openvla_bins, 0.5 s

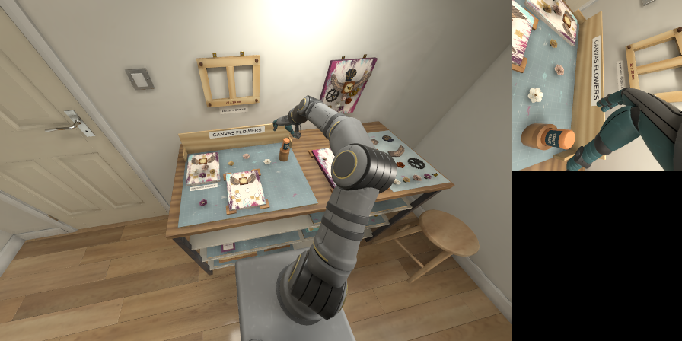R 131 -174 775, 23 36 90, -83 -42 38, 81, tips 13 -10 103, 18 89 104, 3 90 105. Base. Camera 1493, 0 -66 -75

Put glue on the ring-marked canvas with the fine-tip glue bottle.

133 139 149 128 128 128 213 128 137 129 128 119 129 128 118 128 128 128 128
